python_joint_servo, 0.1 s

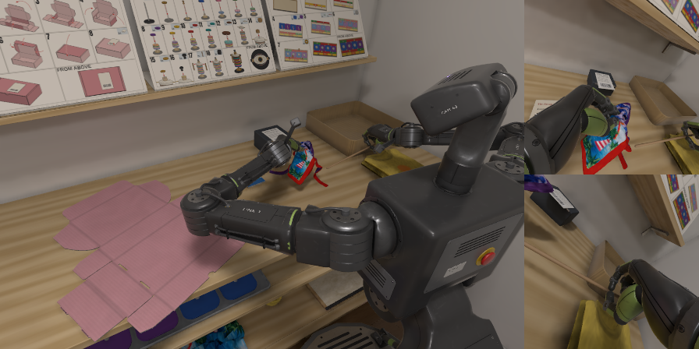R joints 87 67 -96 122 22 -62 68, 543 -294 846, 42 -20 -88, 91 9 41, 0, tips 20 36 107, 21 52 108, 7 45 63, -10 42 56, -22 41 51. L joints 76 45 -80 110 39 -36 117, 553 16 899, 15 -85 -50, -99 -17 -1, 0, tips 16 -41 124, 24 -51 125, 6 -50 124, -10 -43 56, -22 -42 51. Torso joints 265. Base. Camera -291 546 1466, 75 -34 -57, -40 -91 2
right.servo_j([1.519, 1.174, -1.667, 2.124, 0.383, -1.082, 1.191])
right.gripper.move(0.000)
right.move_thumb(0.020, 0.036, 0.107)
right.move_index(0.021, 0.052, 0.108)
right.move_middle(0.007, 0.045, 0.063)
right.move_ring(-0.010, 0.042, 0.056)
right.move_little(-0.022, 0.041, 0.051)
left.servo_j([1.335, 0.778, -1.404, 1.920, 0.687, -0.631, 2.036])
left.gripper.move(0.000)
left.move_thumb(0.016, -0.041, 0.124)
left.move_index(0.024, -0.051, 0.125)
left.move_middle(0.006, -0.050, 0.124)
left.move_ring(-0.010, -0.043, 0.056)
left.move_little(-0.022, -0.042, 0.051)
torso.move(0.265)
base.move(0.000, 0.000, 0.000)

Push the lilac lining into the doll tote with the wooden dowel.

right.servo_j([1.517, 1.165, -1.663, 2.157, 0.403, -1.138, 1.207])
right.move_thumb(0.021, 0.043, 0.104)
right.move_index(0.021, 0.044, 0.103)
right.move_ring(-0.010, 0.043, 0.056)
right.move_little(-0.022, 0.042, 0.051)
left.move_thumb(0.021, -0.081, 0.099)
left.move_index(0.017, -0.029, 0.114)
left.move_middle(0.004, -0.032, 0.113)
left.move_ring(-0.011, -0.042, 0.056)
left.move_little(-0.021, -0.041, 0.052)
